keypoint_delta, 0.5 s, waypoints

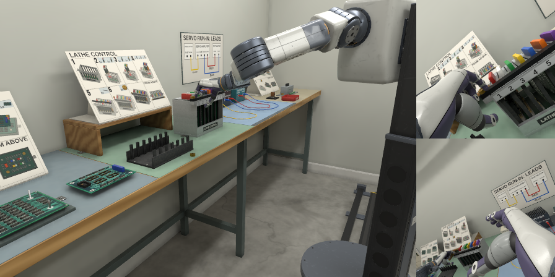R 506 -15 1581, -78 22 -58, -62 -31 72, 96, tips 15 -12 123, 21 106 124, 4 106 125, -13 107 122, -28 104 102. L -32 221 1282, -46 83 32, 68 56 -47, 33, tips 15 -15 125, 20 -82 126, 7 -44 74, -10 -41 65, -21 -39 60. Base. Camera 1216, 0 29 96, 100 1 0

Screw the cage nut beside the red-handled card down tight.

R499498495501501501501499500t500500500 L495478519486491500527530466t505446479i502553480m500500495r500500495l501499495 B500501501
